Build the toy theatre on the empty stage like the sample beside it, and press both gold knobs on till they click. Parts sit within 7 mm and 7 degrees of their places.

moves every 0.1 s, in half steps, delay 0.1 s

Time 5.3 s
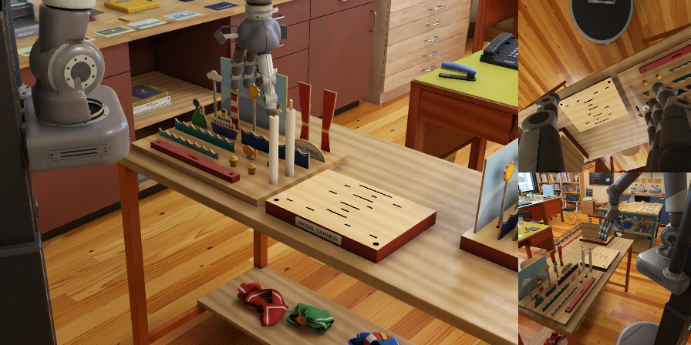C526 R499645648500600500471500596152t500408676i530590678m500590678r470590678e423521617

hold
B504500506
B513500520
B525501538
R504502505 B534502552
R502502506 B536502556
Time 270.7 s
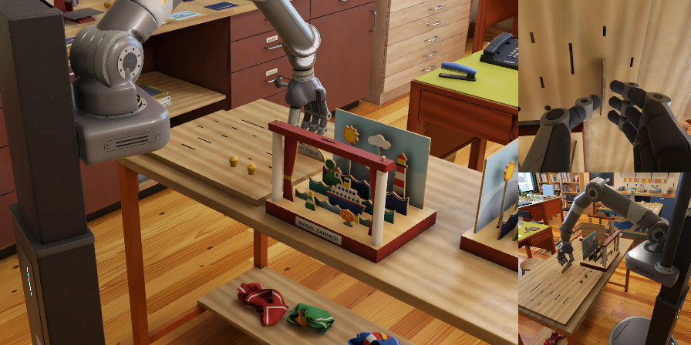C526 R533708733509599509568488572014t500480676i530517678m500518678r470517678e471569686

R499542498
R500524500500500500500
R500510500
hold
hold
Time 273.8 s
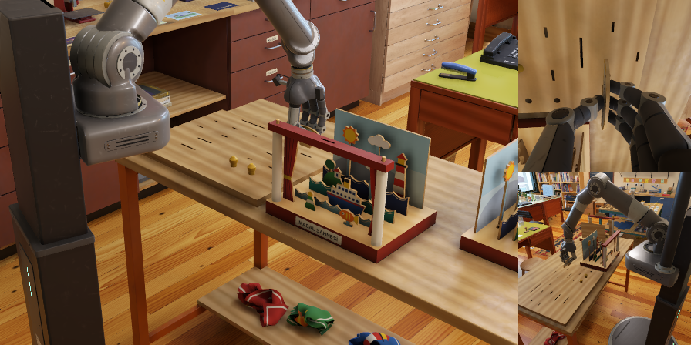C526 R532701726509599509568487572000t500489675i530511677m500511678r470511678e470561681

R486418428
R486418428
R489418425
R491420424
R494420422
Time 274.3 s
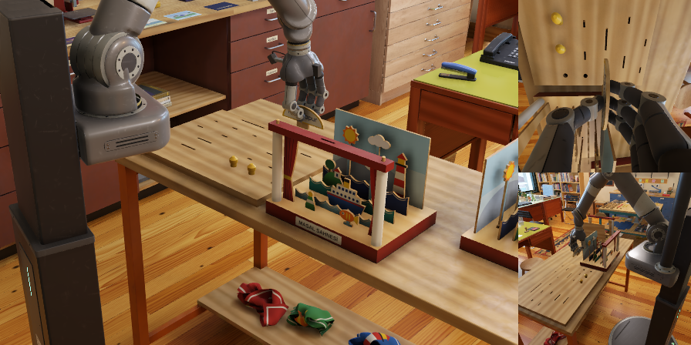C526 R528681708509599510568487572000t500489675i530511677m500511678r470511678e461540664

R502420421
R507428417500500500500
R512440409
R514456401
R516468396
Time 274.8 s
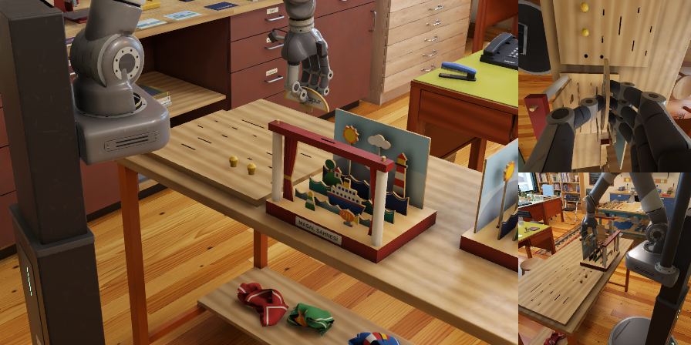C526 R528660686510599510568486572000t500489675i530511677m500511678r470511678e452528645

R517478394
R519484393
R518490391
R519496393
R517498404
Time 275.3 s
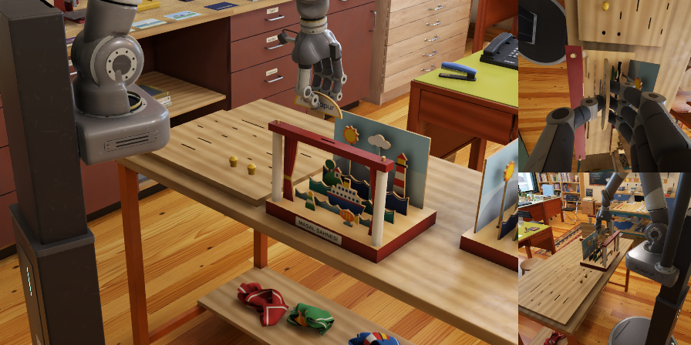C526 R533653657509599510568486572000t500489675i530511677m500511678r470511678e450524633

R515500420
R511502442
R509504459
R505508476
R501514491e508504510
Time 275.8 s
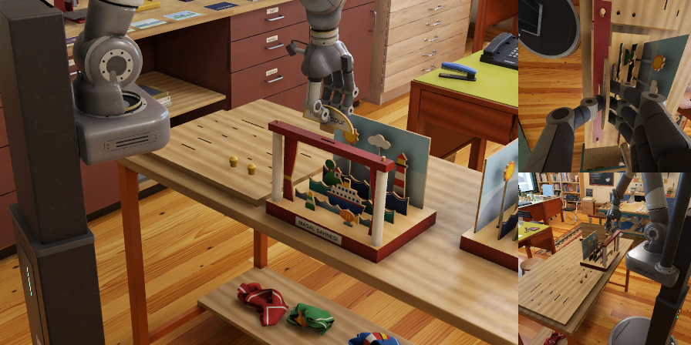C526 R538653633509599510568487572000t500489675i530511677m500511678r470511678e453524628

R500512500
hold
R500500500
hold
Rt500528484m500482492
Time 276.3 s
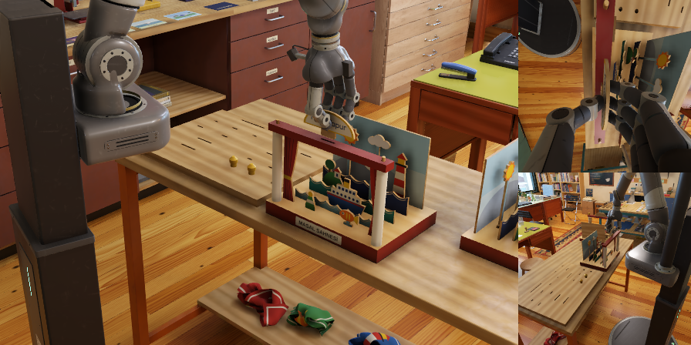C526 R538655632509599510568487572000t500489675i530511677m500511678r470511678e455525629

hold
hold
R500502500
R498506501
R498514501
R499522498
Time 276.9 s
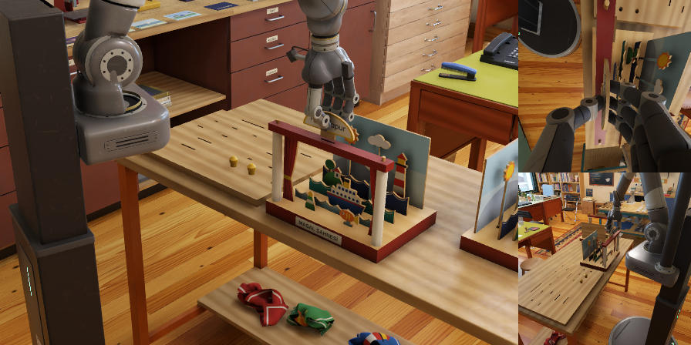C526 R538656633509599510568487572000t500489675i530511677m500511678r470511678e455525629

R499526498
R500524500
R500514500
R500506500
R500502500
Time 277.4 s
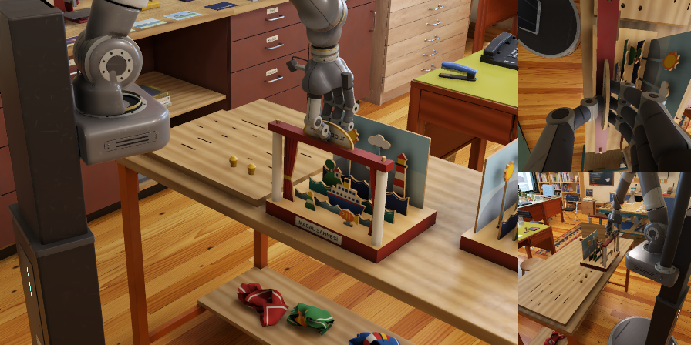C526 R538662632509599510568487572000t500489675i530511677m500511678r470511678e459526630

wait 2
Rt500515493i500492497m500491496r500492497
Rt500499500i500499500m500499500r500499500
Rt500499500i500501500m500501500r500501500
Rt500498500i500503500m500503500r500503500
Rt500497500i500504500m500504500r500504500
Rt500497500i500504500m500504500r500504500
Rt500496500i500502500r500502500
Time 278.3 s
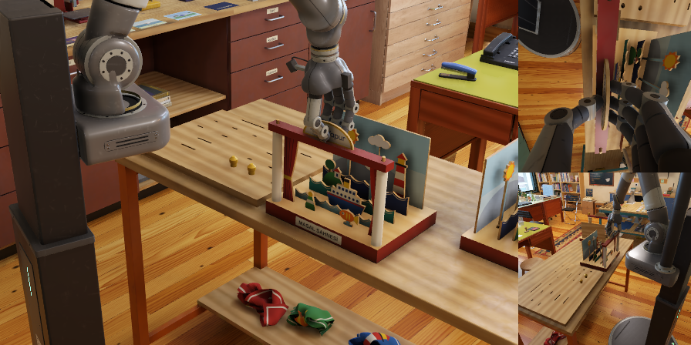C526 R538662632509599510568487572005t500486676i530514678m500514678r470514678e459526630

R500500500i500501500r500501500
Ri500501500m500501500r500501500
Rt500498500
R500494500
R500484500
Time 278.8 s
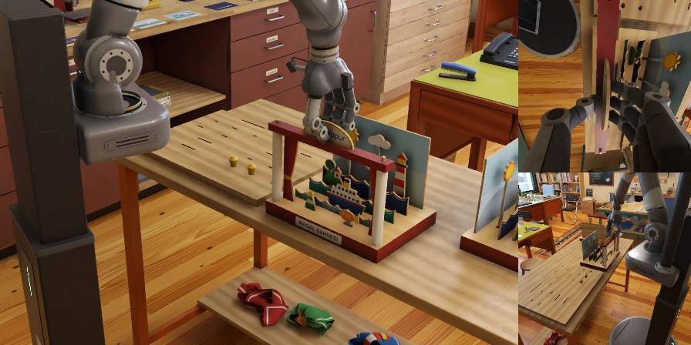C526 R538662632509599510568487572012t500481676i530516678m500517678r470516678e459526630

R500470500
R498458501
R499450498
R497450493
R491442484
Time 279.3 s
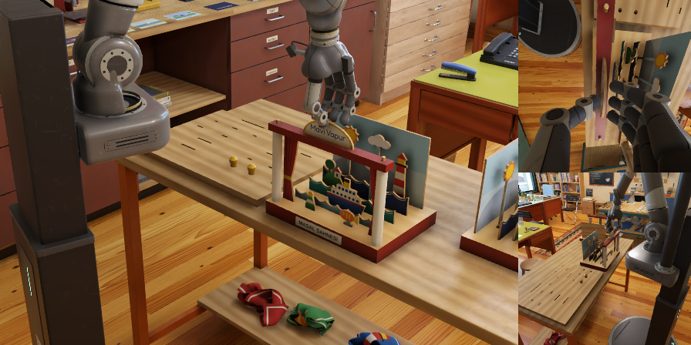C526 R538653632509599510568487572013t500481676i530517678m500517678r470517678e453524628

R482430471
R471430456
R463446442
R457474442
R453506448
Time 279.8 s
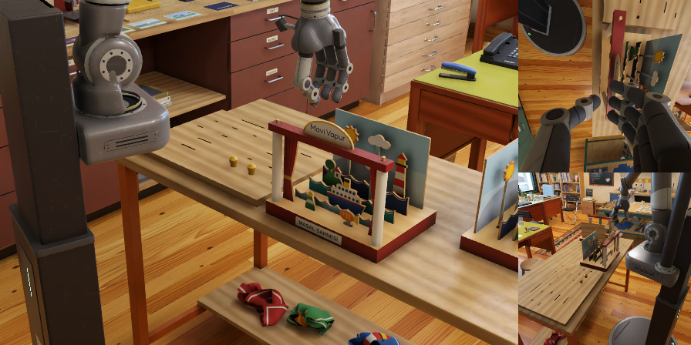C526 R530635621510599510568486572013t500481676i530517678m500517678r470517678e439519620

R455530464
R470542484
R492542507
R517536530
R539526549
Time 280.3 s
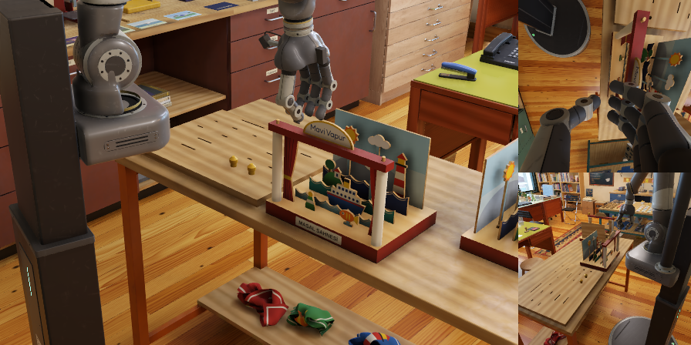C526 R523643615509599510568486572013t500481676i530517678m500517678r470517678e435519617

R552516559
R552508559
R544500549
R533496534
R521496520
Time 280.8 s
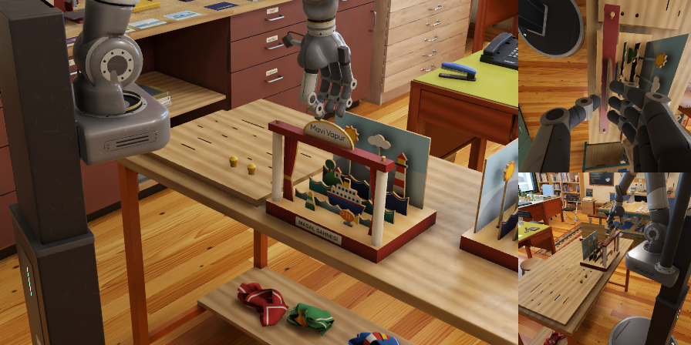C526 R536647630509599509568487572013t500481676i530517678m500517678r470517678e448522625

R511496511
hold
hold
hold
hold
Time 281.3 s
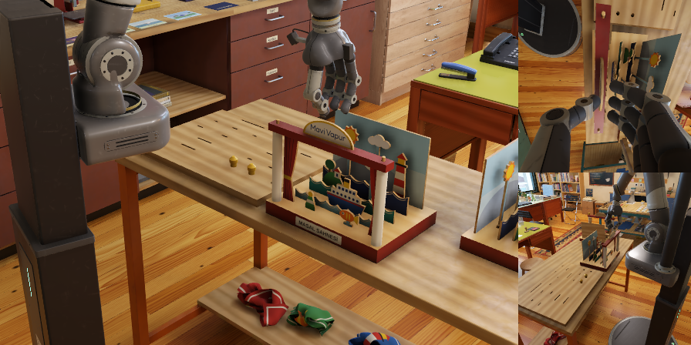C526 R538646633509599509568487572013t500481676i530517678m500517678r470517678e449522627

Rt500496502i500506502m500504501r500506502
Rt500479507i500522505m500521506r500524505
Rt500457507i500572500m500547506r500572500
Rt500439501i500583490m500562500r500582490
Rt500445494i500573479m500552493r500572478
Rt500463492i500543477m500531493r500544477
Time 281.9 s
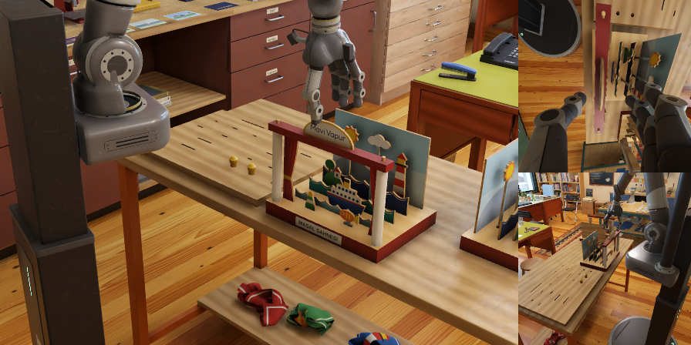C526 R538646633509599510568487572093t500444684i530579682m500560685r470579682e449522627

Ri500521485m500513496r500522485
Ri500512491r500511491
hold
R495504504t500507499m500492500
R489508511t500511500m500488500
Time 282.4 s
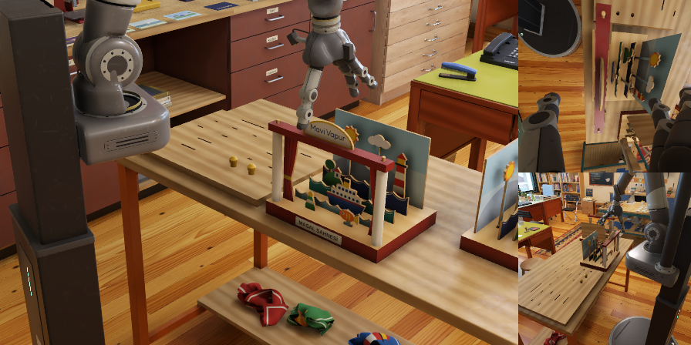C526 R538646633509599510568487572152t500408676i530623658m500591678r470620661e449522627

R478518524t500510499m500490499
R464530539t500509499m500490499
R452540552t500507499m500490499
R441546563t500507500m500488500
R438550566t500506500m500488500
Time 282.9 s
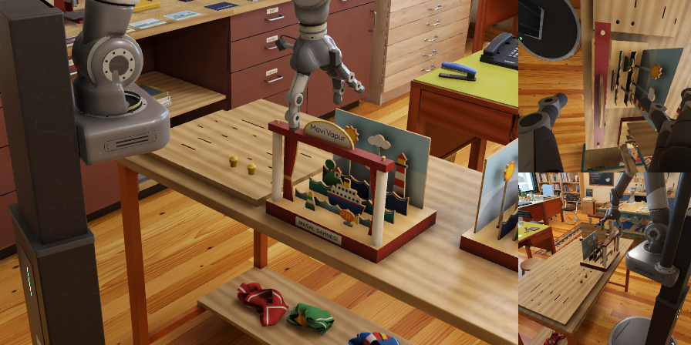C526 R530653641509599510568487572127t500423676i530624657m500573678r470620661e447522628

R438550566t500507500m500487500
R439550568499500503500t500507500m500488500
R440550570t500508499m500488500
R441550572497500503500t500508499m500488500e504512548
R443550573496500506500t500509500m500488500
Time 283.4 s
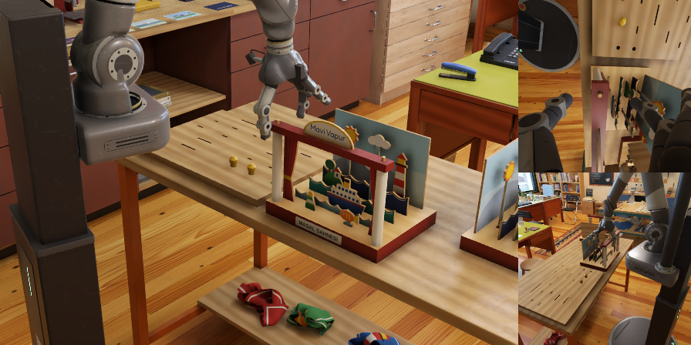C526 R513667660508599508568488572099t500432676i530624657m500554678r470620661e446523634

R449552575496500506500t500509500m500488500
R457554576497500503500t500510500m500488500
R460556577497498503500t500510500m500488500
R459556579t500510500m500489500
R462554580t500512500m500495500
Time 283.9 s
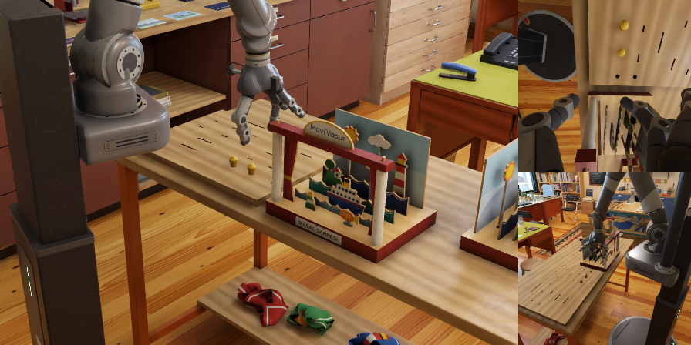C526 R499682680504600504569495572068t500445676i530624657m500536678r470620661e450529652

R461554579t500512500m500496500
R461554579t500512500
R462554576t500512500m500498500
R464552571t500504500
R469546562t500507498i500498502m500487496r500503498
